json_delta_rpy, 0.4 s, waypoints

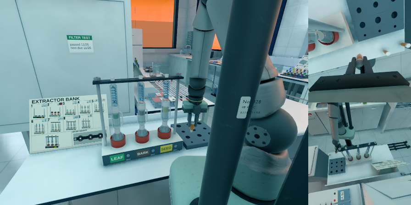R 396 73 189, 0 0 -100, 7 -100 0, 22. Base. Camera -281 272 569, 93 0 -36, 0 -100 1

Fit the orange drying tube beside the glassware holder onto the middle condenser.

{"arm": {"position": {"x": -22.3, "y": 74.5, "z": 143.7}, "rotation": {"roll": -0.5, "pitch": 0.3, "yaw": 5.1}, "grip": 0.00}}
